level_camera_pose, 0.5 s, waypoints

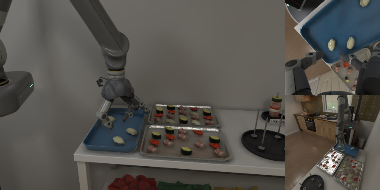R -91 404 795, 0 100 0, 68 0 73, 45, tips 0 -39 165, 30 123 158, 0 29 160, -30 124 157. Base. Camera 491, 0 35 94, 100 1 0
R477601449500600500568500573045t500500500i500500500m500500500r500500500 B500500500

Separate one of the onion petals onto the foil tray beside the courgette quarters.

R477609449510599511567485573036t500505496i500500499m500495499r500499501
